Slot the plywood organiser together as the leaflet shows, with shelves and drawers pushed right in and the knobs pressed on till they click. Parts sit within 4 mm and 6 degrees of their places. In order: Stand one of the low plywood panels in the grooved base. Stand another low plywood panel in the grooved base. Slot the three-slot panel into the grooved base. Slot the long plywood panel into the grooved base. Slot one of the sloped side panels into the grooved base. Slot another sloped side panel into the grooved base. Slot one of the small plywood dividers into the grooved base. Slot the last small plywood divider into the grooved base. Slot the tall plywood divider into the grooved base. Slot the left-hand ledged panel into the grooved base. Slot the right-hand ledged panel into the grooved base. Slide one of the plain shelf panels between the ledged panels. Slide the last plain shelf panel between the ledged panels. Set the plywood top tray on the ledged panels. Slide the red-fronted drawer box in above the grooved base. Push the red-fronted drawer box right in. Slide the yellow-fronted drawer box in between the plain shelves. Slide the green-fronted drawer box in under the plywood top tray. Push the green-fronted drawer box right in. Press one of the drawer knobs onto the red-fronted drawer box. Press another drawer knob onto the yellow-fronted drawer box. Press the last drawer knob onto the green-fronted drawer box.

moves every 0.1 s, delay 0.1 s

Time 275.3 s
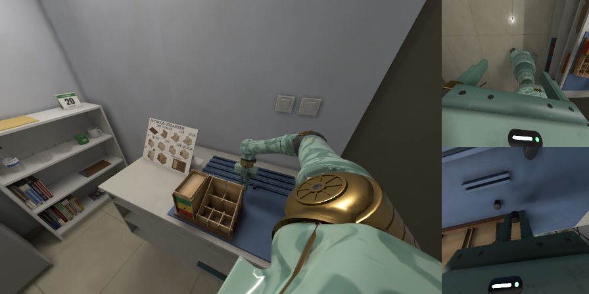C533 R527646379494594466593492463017e565560345 L391552242499600500563500578110e393502169 E449533

R473454500508493485500
R471457494509493485500e485489508
R468462486511493486500
R466468479512492487500
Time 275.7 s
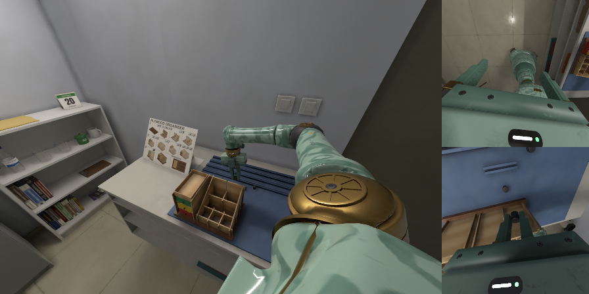C533 R516627378516596479593478469017e562554347 L391552242499600500563500578110e393502169 E449533

R465479471513493488500
R465488466514494490500
R466498462516495493500
R467506460516495495500
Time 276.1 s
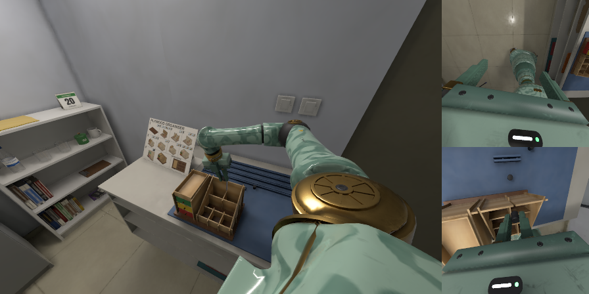C533 R503620368531595498591470473017e554553350 L391552242499600500563500578110e393502169 E449533

R468514460516497497500
R470519462517498499500
R471523465518499500500
R471526467518499500500
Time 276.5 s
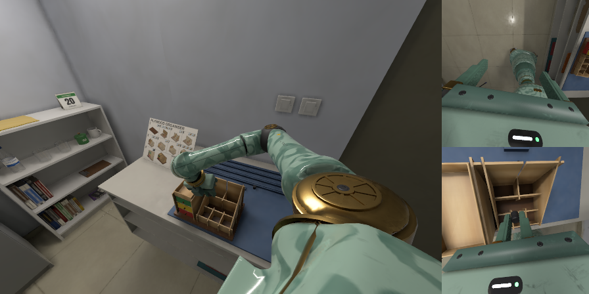C533 R487626350535590526592473470017e539557352 L391552242499600500563500578110e393502169 E449533

R472527471519500500500
R473528476519500501500
R473527482519500501500
R474526487519500500500
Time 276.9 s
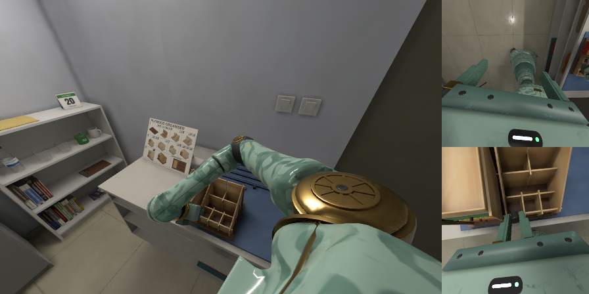C533 R475638339535579550592482464017e516565348 L391552242499600500563500578110e393502169 E449533

R475525492519500500500
R475525496519500499500
R475523502519500499500
R476520507519500499500
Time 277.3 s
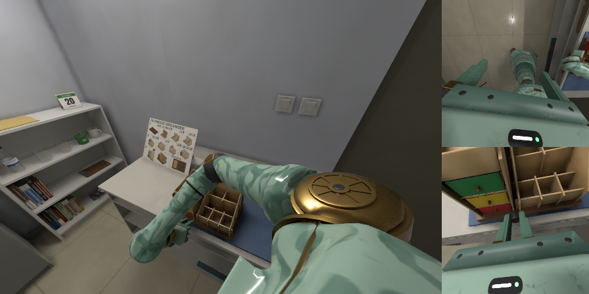C533 R464648337536562570592492461017e495574336 L391552242499600500563500578110e393502169 E449533

R479516513518499498500
R482512517516499498500
R491507518510499499500
R499503516505499499500
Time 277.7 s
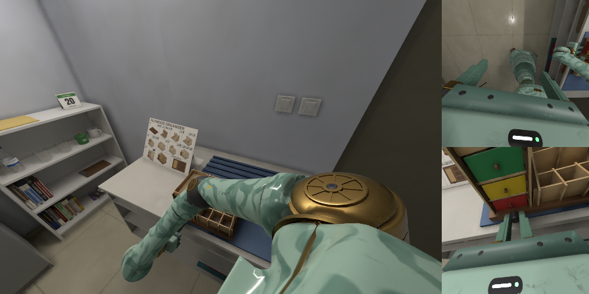C533 R456654342537541583592499460017e485583321 L391552242499600500563500578110e393502169 E449533

R503501510
hold
hold
hold
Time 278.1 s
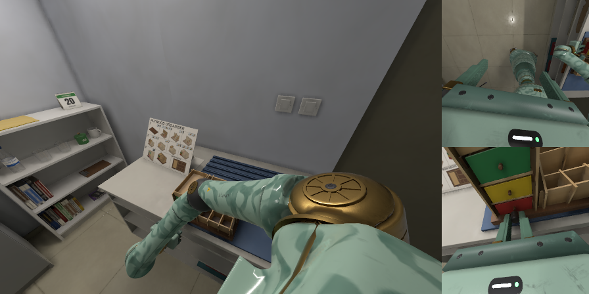C533 R456655345536539585592499461017e485585320 L391552242499600500563500578110e393502169 E449533

hold
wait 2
R503499504
R505498508
R505499509
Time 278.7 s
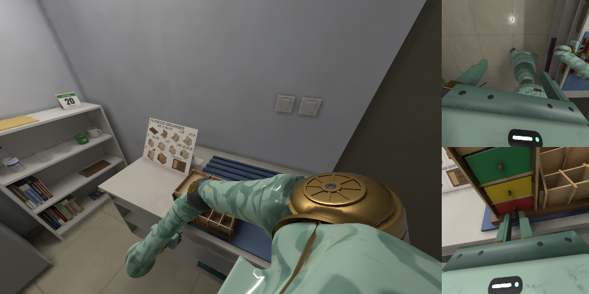C533 R456655346537539585592499461017e486585321 L391552242499600500563500578110e393502169 E449533

R503499507
hold
hold
hold
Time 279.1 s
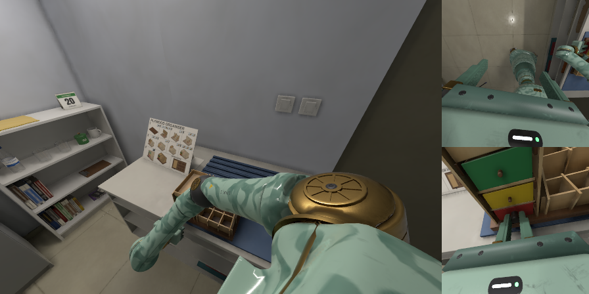C533 R458654349537539584592499461017e487584323 L391552242499600500563500578110e393502169 E449533

R501501502
R502501504
R503502506499500501500
R503503507
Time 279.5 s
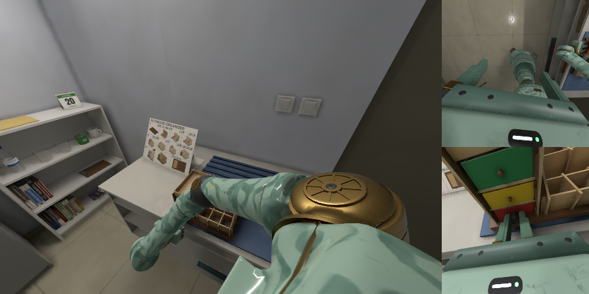C533 R458655349537539584592499461017e487584323 L391552242499600500563500578110e393502170 E449533

R503503508498500501500
R503503508497500501500
R503503508497500501500
hold
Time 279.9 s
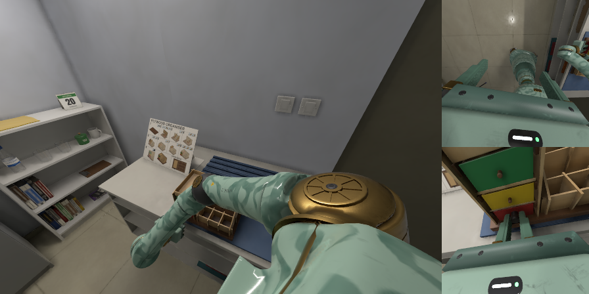C532 R458655350536542583592499460017e488583325 L391552242499600500563500578110e393502170 E449533

R504503507
hold
hold
R503501504
R501500502
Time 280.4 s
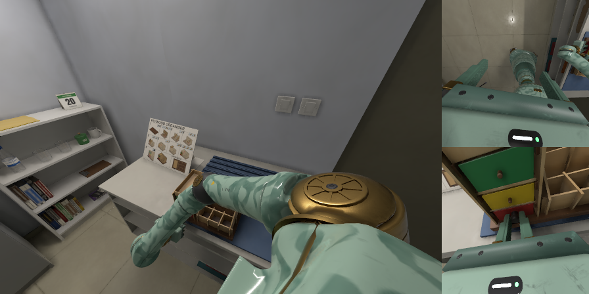C532 R458655350536543583592499460017e488583325 L391552242499600500563500578110e393502170 E449533

R500499498
R499498496
R499498496
hold
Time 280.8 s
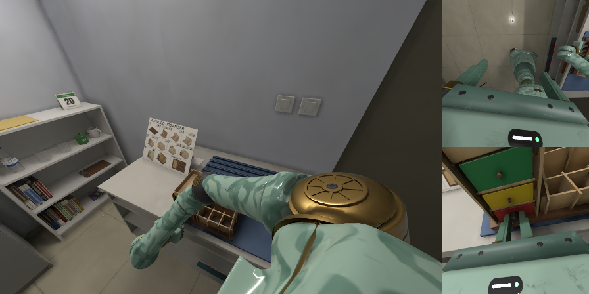C533 R458654348536543583592499460017e488583324 L391552242499600500563500578110e393502169 E449533

R500499499
hold
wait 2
R501500503
R502500505
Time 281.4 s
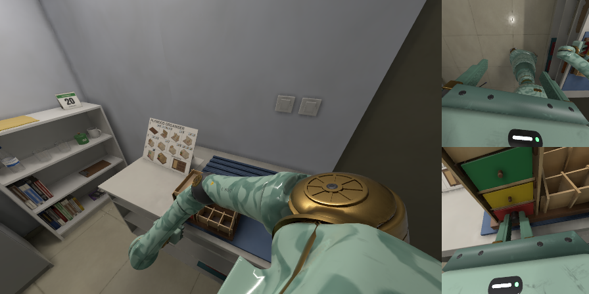C533 R457654348536543583592499460017e488583324 L391552242499600500563500578110e393502169 E449533

R502500504
hold
R501499501
hold
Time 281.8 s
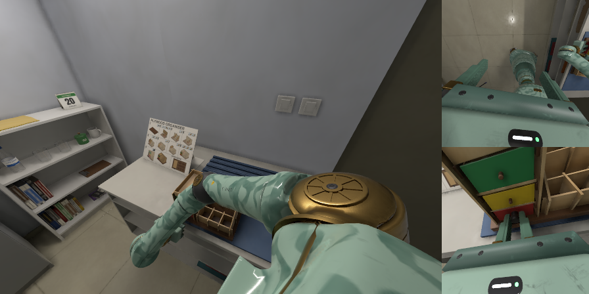C533 R458654350536543583592499460017e488583325 L391552242499600500563500578110e393502169 E449533

R501500501500500500515
hold
hold
R500499499
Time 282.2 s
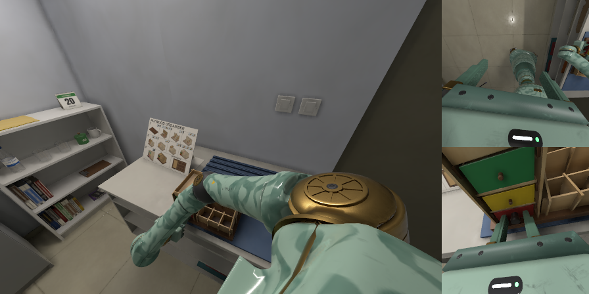C533 R458654350536543583592499460032e488583325 L391552242499600500563500578110e393502169 E449533

hold
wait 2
R497496493
R495492486499501501500
R495489485496502503500
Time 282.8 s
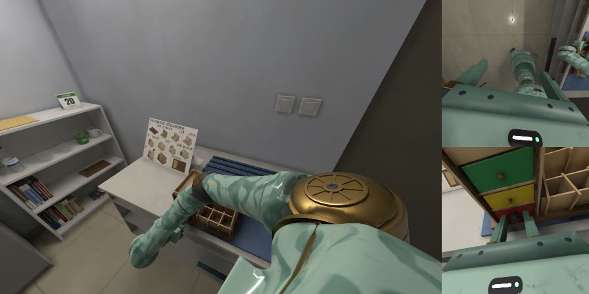C533 R457653348536543582592499460032e488582325 L391552242499600500563500578110e393502169 E449533

R498488487492504504500
R502487490487505506500
R504485490485506507500
R507483490484507507500
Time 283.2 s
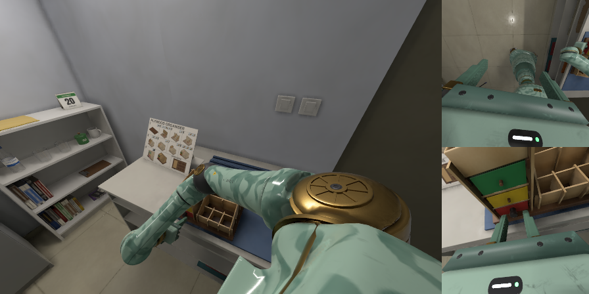C533 R457648343537557574589500455032e489578329 L391552242499600500563500578110e393502169 E449533

R510480488483507507500
R513476486483507507500
R517471485483507507500
R522465484484506507500
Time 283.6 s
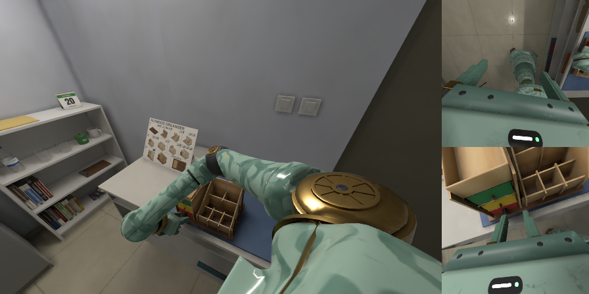C533 R461640337536576554585498447032e497569339 L391552242499600500563500578110e393502169 E449533

R525460484485505507500
R527457487486504506500e540473521
R528456492488503506500
R530456501489503507500
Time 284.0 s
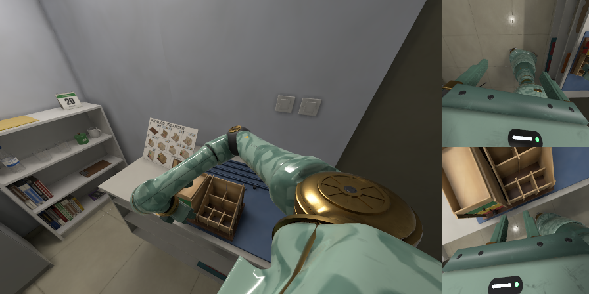C533 R471623332529589535582496443032e511557349 L391552242499600500563500578110e393502169 E449533

R529458511489503509500
R526464522489504510500
R523471531488505511500
R519480538488506512500
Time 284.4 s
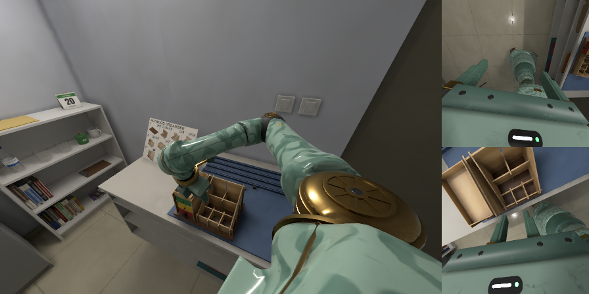C533 R482607337517597519580498439032e535548353 L391552242499600500563500578110e393502169 E449533

R514489541488507513500
R510497543488507513500
R508504543488507513500
R505512542489508513500
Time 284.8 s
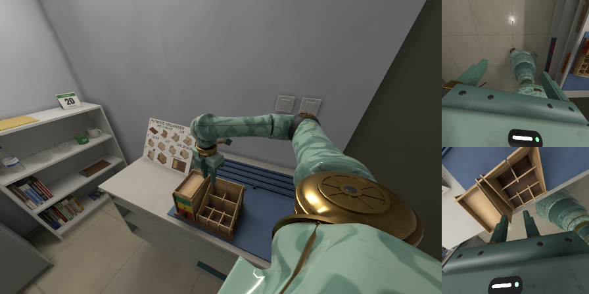C533 R488603355500600500573500432032e558547350 L391552242499600500563500578110e393502169 E449533

R503519541489508513500
R502526539489507512500
R501530535491507511500
R500527525494505508500
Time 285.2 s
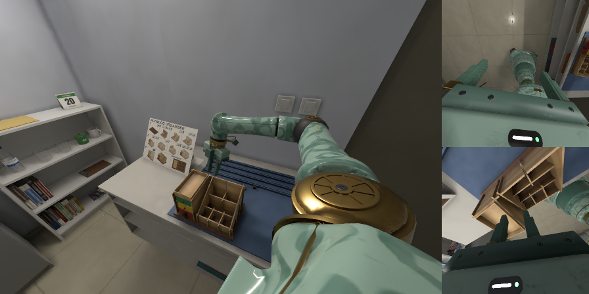C533 R489612371482597484566500425032e563549348 L391551242499600500563500578110e393502169 E449533

R500520515496503505500
R500511506
hold
hold
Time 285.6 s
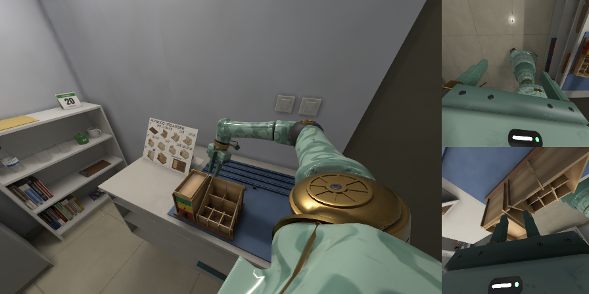C533 R490619377475595480563500422032e562552348 L391552242499600500563500578110e393502169 E449533

hold
hold
B496497500
B489490500
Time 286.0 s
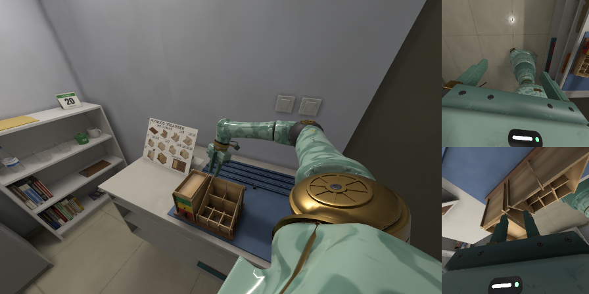C533 R490619377475595480563500422032e562552348 L391552242499600500563500578110e393502169 E449533

B481483500
B474478500
B470475500
B469473500
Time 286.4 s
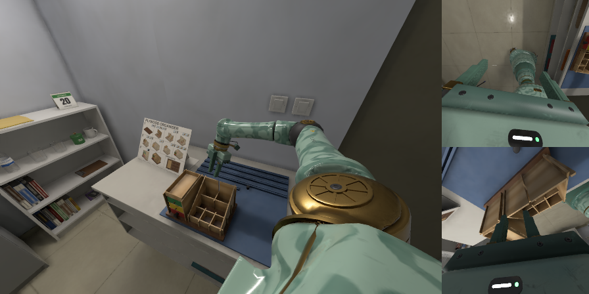C533 R490619377476595480563500422032e559552348 L391551242499600500563500578110e391502169 E449533

B471475500
B474478499
B480482499
B487489500
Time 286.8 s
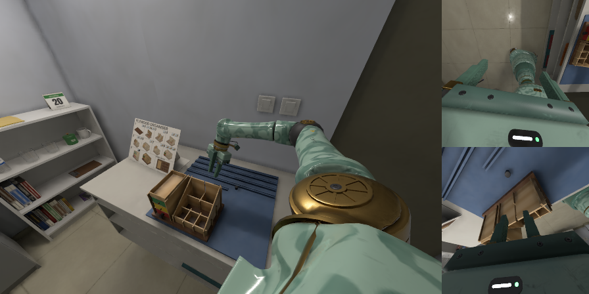C533 R489619377475595480563500422032e560552348 L391551242499600500563500578110e391502169 E449533

hold
hold
hold
hold
